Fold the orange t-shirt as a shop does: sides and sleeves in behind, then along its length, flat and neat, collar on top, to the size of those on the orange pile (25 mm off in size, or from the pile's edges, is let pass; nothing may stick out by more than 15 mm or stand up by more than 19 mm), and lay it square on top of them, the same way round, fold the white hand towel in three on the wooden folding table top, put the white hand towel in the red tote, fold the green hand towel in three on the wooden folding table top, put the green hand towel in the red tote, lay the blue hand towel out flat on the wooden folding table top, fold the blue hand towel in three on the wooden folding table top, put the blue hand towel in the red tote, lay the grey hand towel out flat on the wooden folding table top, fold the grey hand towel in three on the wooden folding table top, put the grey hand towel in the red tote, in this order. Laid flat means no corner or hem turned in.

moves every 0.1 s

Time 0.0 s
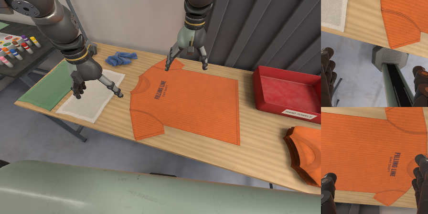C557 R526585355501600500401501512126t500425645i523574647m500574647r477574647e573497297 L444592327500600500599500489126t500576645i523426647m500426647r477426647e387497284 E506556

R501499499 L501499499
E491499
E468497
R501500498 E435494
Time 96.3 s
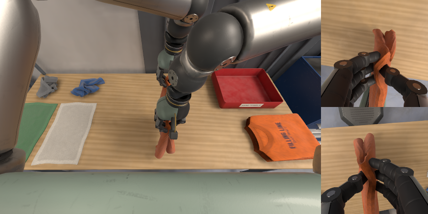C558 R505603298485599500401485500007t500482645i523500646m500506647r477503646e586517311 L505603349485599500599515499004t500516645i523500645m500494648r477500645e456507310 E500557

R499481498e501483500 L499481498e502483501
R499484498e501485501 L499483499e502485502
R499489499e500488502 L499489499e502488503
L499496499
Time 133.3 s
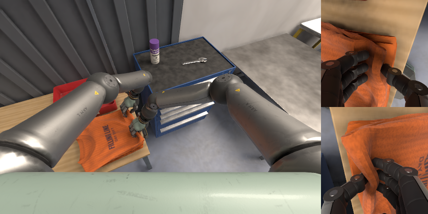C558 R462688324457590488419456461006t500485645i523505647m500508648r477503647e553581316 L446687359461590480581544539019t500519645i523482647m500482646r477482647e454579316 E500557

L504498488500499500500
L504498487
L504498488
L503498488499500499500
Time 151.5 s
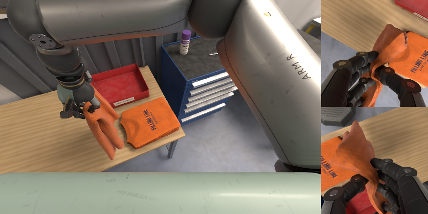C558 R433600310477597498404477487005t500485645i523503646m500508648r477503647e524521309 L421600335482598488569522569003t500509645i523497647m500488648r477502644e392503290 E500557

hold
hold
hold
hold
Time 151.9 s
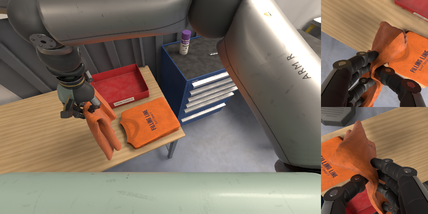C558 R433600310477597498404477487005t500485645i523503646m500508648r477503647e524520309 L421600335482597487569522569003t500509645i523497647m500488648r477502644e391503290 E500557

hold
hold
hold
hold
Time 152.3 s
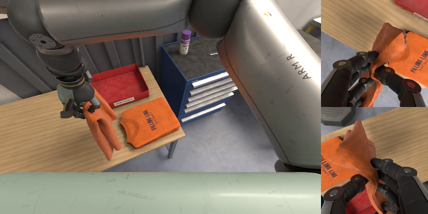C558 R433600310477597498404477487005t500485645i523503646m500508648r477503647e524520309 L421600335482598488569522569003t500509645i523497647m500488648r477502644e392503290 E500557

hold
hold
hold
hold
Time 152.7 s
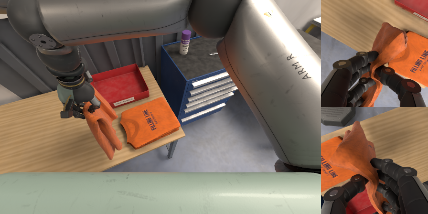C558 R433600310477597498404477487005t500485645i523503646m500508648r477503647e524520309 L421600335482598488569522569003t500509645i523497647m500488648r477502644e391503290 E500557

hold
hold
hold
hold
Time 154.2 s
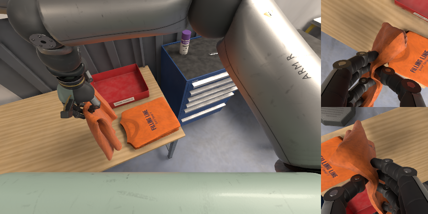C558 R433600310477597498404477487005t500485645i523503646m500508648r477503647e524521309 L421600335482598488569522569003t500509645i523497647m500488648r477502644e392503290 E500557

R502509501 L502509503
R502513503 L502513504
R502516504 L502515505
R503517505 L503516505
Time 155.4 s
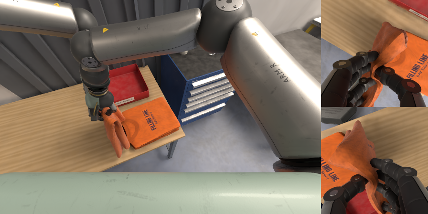C558 R441620317475597496404475488005t500486645i523503646m500508648r477502647e531533316 L429620342480597486569524569003t500509645i523497647m500488648r477502644e401514304 E500557

R515513505500500501500 L515513506500500501500
R516512505 L515512506500500501500
R517512505499500501500e514506505 L515511506500500501500
R516512505499500502500 L516511505500500501500
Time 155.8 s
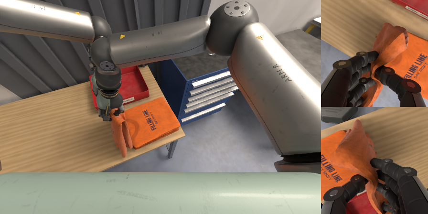C558 R447625320474596496404474488005t500486645i523503646m500508648r477503647e538536318 L434625345479597486568525568003t500509645i523497647m500488648r477502644e408517309 E500557

R516511505 L516511505500500501500
R517511506 L516511506500500501500
R516511505499500501500 L516511506500500501500
R516511506 L516511506500500501500e523510511
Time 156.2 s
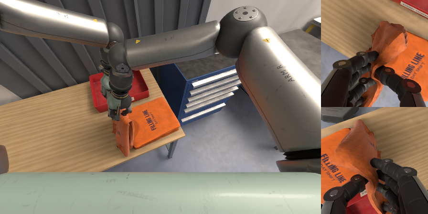C558 R453631323472596495405472488005t500486645i523503646m500508648r477503647e545539320 L441631348477596485568527568003t500509645i523497647m500488648r477502644e415522314 E500557

R516512506500501501500 L516511506500499502500e524509510
R517512505500501501500 L515511506
R517511505499500501500 L515512505500500501500
R516511505 L515511506
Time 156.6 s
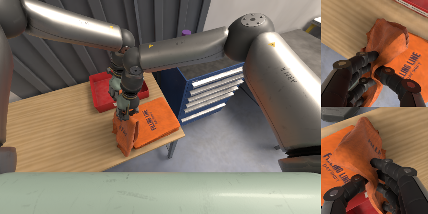C558 R459636326471595495405470488005t500486645i523503646m500508648r477503647e551543321 L447636351475596485567528568003t500509645i523497647m500488648r477502644e424526317 E500557

R516512505500500501500 L516511506500500501500
R516511506 L516511506
R516511506 L515511506
R516511505e511503501 L515511506500500500500
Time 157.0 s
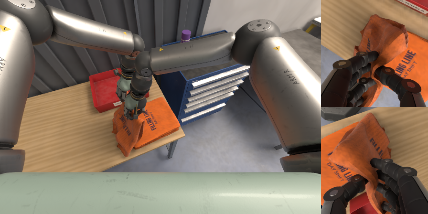C558 R467642329470595494406469488005t500486645i523503646m500508648r477503647e557546321 L454642354474595484567530568003t500509645i523497647m500488648r477502644e432531320 E500557

R516511505 L515511506
R516511506 L515511506
R516512506499501501500 L515511505
R515511506 L515512505500500501500
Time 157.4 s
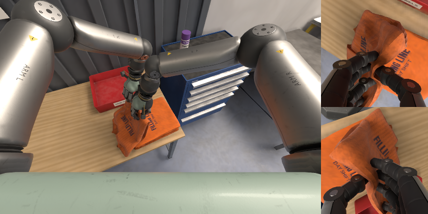C558 R473648332469595494406468488005t500486645i523503646m500508648r477503647e562548322 L461648357474595484567530568003t500509645i523497647m500488648r477502644e440537321 E500557

R516511505 L515511506
R515511505 L515510506
R514510505 L513510505
R512508504 L511509504
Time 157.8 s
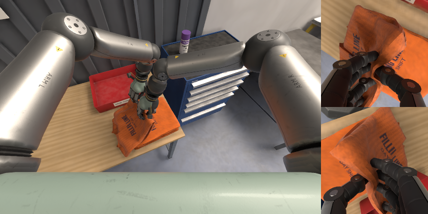C558 R479653335468595493406468489005t500486645i523503646m500508648r477503647e566551321 L467653360473595483567531567003t500508645i523497647m500488648r477502644e448543322 E500557

R509507503 L509506503
R505504501 L505503501
R502501499500500500500
hold
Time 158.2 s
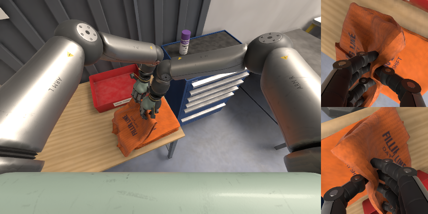C558 R482655336468595493406468489005t500486645i523503646m500508648r477503647e568552321 L470655361473595484567531567003t500508645i523497647m500488648r477502644e452545321 E500557

hold
hold
hold
hold
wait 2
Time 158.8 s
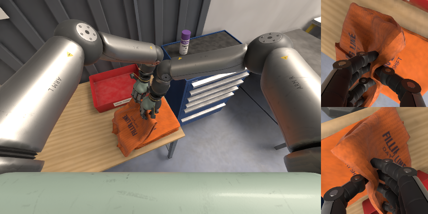C558 R482655336468595493406468489005t500486645i523503646m500508648r477503647e568552321 L470655361473595484567531567003t500508645i523497647m500488648r477502644e452545321 E500557

hold
R499499498 L498499498 B500499500
R498499497 L497499498 B501498500
R497499497 L497499497 B502497500
R496499497 L496499497 B502496500
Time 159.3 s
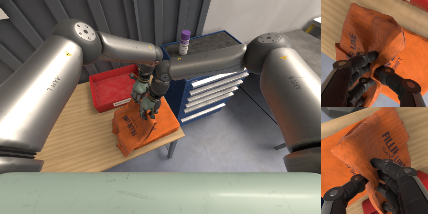C558 R481655336468595493406468489005t500486645i523503646m500508648r477503647e568552321 L469655361473595484567530567003t500508645i523497647m500488648r477502644e451545322 E500557

R496499496 L495499497500499501500 B502495500
R495499495 L494499496 B503494500
R494499494 L494499494 B504494500
R493499495 L493499495 B504493500
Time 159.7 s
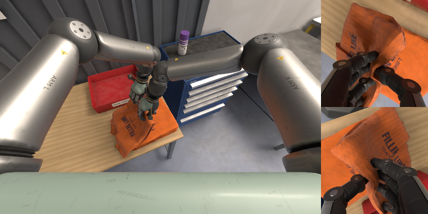C558 R479655335468595493406468489005t500486645i523503646m500508648r477503647e566553322 L467655360473595483567531568003t500508645i523497647m500488648r477502644e449544322 E500557

R491499495 L491499495 B504492500
R491499494 L490498494 B505491501
R491498493e490499501 L490498493 B505490500
R490499493e490499500 L489499493 B506489500
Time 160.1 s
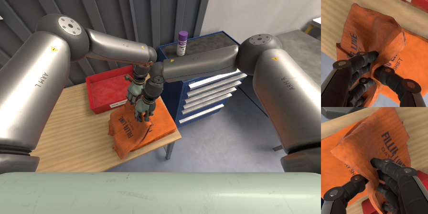C558 R475655332469595493406468489005t500486645i523503646m500508648r477503647e563553321 L462655358473595484567531568003t500508645i523497647m500488648r477502644e444542322 E500557

R490499493e490501500 L489499493 B506489500
R489499493 L489499493 B506488500
R488499492 L488500493 B506488500
R487499491 L487498492 B507487500
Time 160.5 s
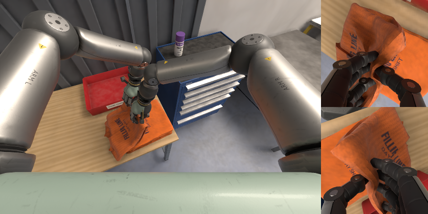C558 R470655330469595493406468489005t500486645i523503646m500508648r477503647e559553322 L458655355473595483567531568003t500508645i523497647m500488648r477502644e439541322 E500557

R487499492 L487498492 B507487500
R487499491 L486499492 B507486500
R487499491 L486499491 B507486500
R487499490 L486499491 B508485500
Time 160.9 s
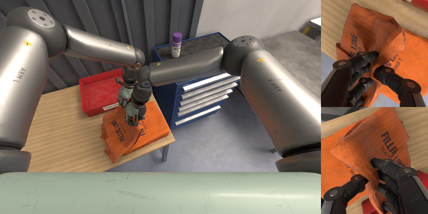C558 R463655327468595493406468489005t500486645i523503646m500508648r477503647e553555321 L451655352473595484567531568003t500508645i523497647m500488648r477502644e431539321 E500557

R486499491 L486499491 B508485500
R486499491 L486499491 B508485500
R486499491 L485499491 B508485500
R485499490 L485499491 B508485500
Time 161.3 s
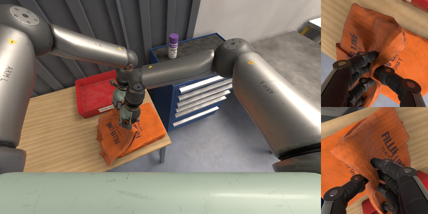C558 R457655323469595493406468489005t500486645i523503646m500508648r477503647e547556321 L444655348473595484567531568003t500508645i523497647m500488648r477502644e425538320 E500557

R486499491e484500498 L486499491 B508485500
R486499490e486498497 L486498491 B508485500
R486498491 L486498492 B508485500
R487498491 L486498492 B508485500
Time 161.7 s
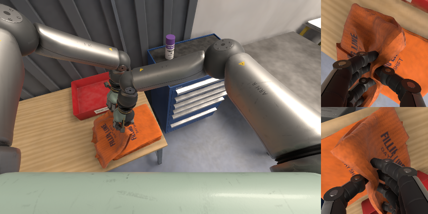C558 R451655320469595493406468489005t500486645i523503646m500508648r477503647e542555320 L439654345473595483567531568003t500508645i523497647m500488648r477502644e419536319 E500557

R487499490 L486499491 B507485500
R487499491 L487499491 B507485500
R487499491 L487499491 B507486500
R488499491 L487499492 B508487501
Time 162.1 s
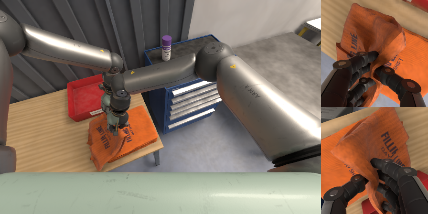C558 R444655317469595494406468489005t500486645i523503646m500508648r477503647e535557318 L431655342472595484567531568003t500508645i523497647m500488648r477502644e412535316 E500557

R489499492 L488499493 B507487500
R489499493 L488499494 B506487500
R489499492 L489498493 B506488500
R491499492 L491498492 B506489500
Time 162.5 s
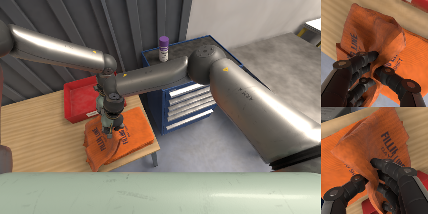C558 R439655314469595493406468489005t500486645i523503646m500508648r477503647e531558316 L427655339473595483567531568003t500508645i523497647m500488648r477502644e408534314 E500557

R490499493 L490499493 B506489500
R491499493 L490499494 B505490500
R492499494 L492499495 B505491500
R493499495 L493499495 B505492500
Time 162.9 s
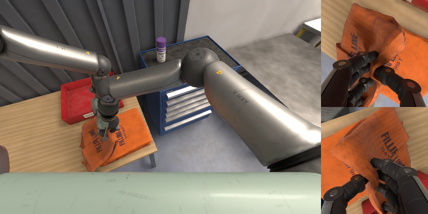C558 R435655312469595494406468489005t500486645i523503646m500508648r477503647e526558315 L422655337472595483567531568003t500508645i523497647m500488648r477502644e404534313 E500557

R494498494 L494499495 B504492500
R495498495 L494498496 B503493500
R496499495 L495498496 B503494500
R496499495 L496498496 B503495500
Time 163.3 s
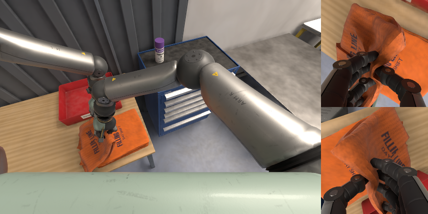C558 R432655310469595494406468489005t500486645i523503646m500508648r477503647e524559313 L419655335472595483567531568003t500508645i523497647m500488648r477502644e401534311 E500557

R497499496 L497499497 B502496500
R498499497 L498499498 B501497500
L499499498 B501498500
R500499498 L499499498
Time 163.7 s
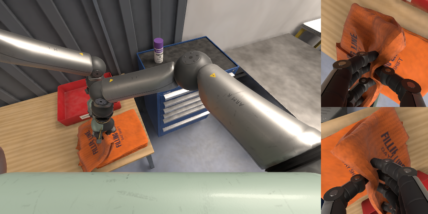C558 R430655309469595494406468489005t500486645i523503646m500508648r477503647e522559313 L417655335472595483567531568003t500508645i523497647m500488648r477502644e400534310 E500557

hold
hold
hold
R502499499 L502499499
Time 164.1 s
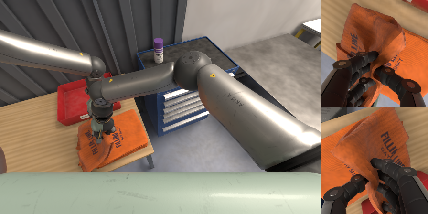C558 R430655309469595494406468489005t500486645i523503646m500508648r477503647e522559313 L417655334472595483567531568003t500508645i523497647m500488648r477502644e400534310 E500557

R505501500 L505501500
R508504502500500501500 L508504502500500501500e505512505
R512508504499500502500 L512508505e508517507
R515510505 L515510506499500501500e510520508
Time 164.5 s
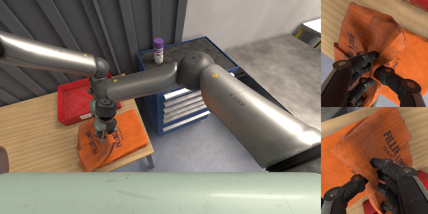C558 R432657311467594493406467489005t500486645i523503646m500508648r477503647e525560314 L420657336472594483566532568003t500508645i523497647m500488648r477502644e402537312 E500557

R516511506499501502500 L516511507499500502500e512522509
R515511506 L516511506e516520509
R516512505499501502500 L516511506500501502500
R516511505 L515511506
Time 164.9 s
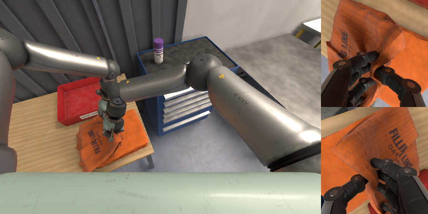C558 R439662314465593492407464490005t500486645i523503646m500508648r477503647e532564316 L426662339469593482566535567003t500508645i523497647m500488649r477502644e408545316 E500557

R516510506499500502500 L516510506499500501500
R516511506499500502500 L516511506499500502500
R517511506 L516511507
R517511506500501502500 L516510507500500502500
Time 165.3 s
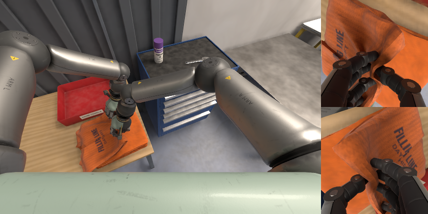C558 R445667317463592491408462491005t500486645i523503646m500508648r477503647e539567317 L433667342467592481566537566003t500508645i523497647m500488649r477502644e417550319 E500557

R516511506499501502500 L516510507499500502500
R516511506 L516510506
R513508505500500501500 L513508505500501501500
R509505503500500501500 L509506503
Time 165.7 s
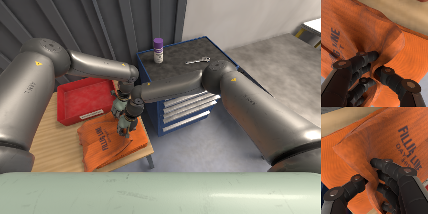C558 R451672320461591490409460491005t500486645i523503646m500508648r477503647e545570318 L439672345465591480565539565003t500508645i523497647m500488649r477502644e427556321 E500557

R505502500 L505502501500500501500
hold
hold
hold
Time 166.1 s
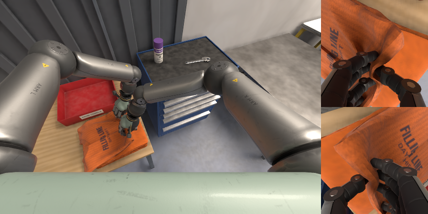C558 R452673320460591490409459491005t500486645i523503646m500508648r477503647e546571318 L440673345464591480565540565003t500508645i523497647m500488649r477502644e429557321 E500557

hold
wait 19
L501499499
R503501500500500501500 L503501500
R506504501 L505503502500501500500
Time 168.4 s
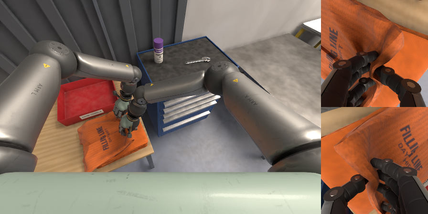C558 R452673321460591490409459491005t500486645i523503646m500508648r477503647e546571318 L441674346464591480565540564003t500508645i523497647m500488649r477502644e430557321 E500557

R509507503500499501500e504501500 L508506503500502500500
R511508504501498501500 L511508504499502500500
R512509504501497501500 L511509505499502500500
R512510503501497501500 L511509504499503500500
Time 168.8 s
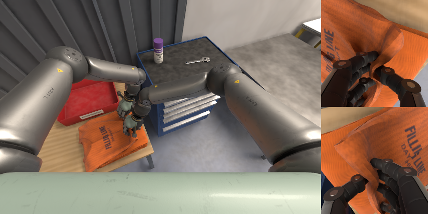C558 R456678322459590489410458488005t500486645i523503646m500508648r477503647e549572318 L444678348464591479567541561003t500508645i523497647m500488649r477502644e435561321 E500557

R512509504501498501500 L511508504500503500500
R511509503501498501500 L511509504499503500500
R511509504501498501500 L510509504499502500500
R512509504501498501500 L511509504500502500500
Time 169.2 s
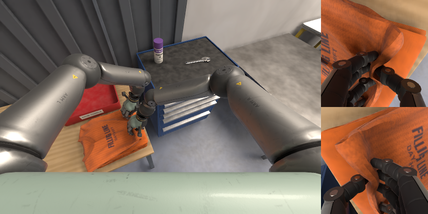C558 R461682325458590489411456484005t500486645i523503646m500508648r477503647e552574318 L449682350463591479570542558003t500508645i523497647m500488649r477502644e443566321 E500557

R513508504 L512508504500502500500
R513507504 L513507504
R513507504 L512506504500500501500
R513506504500500501500 L512505504
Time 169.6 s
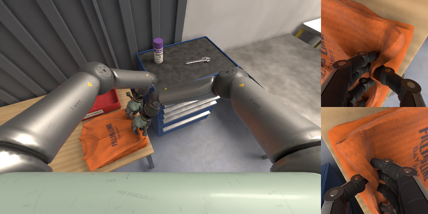C558 R466686327457590489412456483005t500486645i523503646m500508648r477503647e555576317 L454686353462590479570543557003t500508645i523497647m500488649r477502644e452571319 E500557

R511505503 L510504503
R508503502 L507503502
R504502500
hold
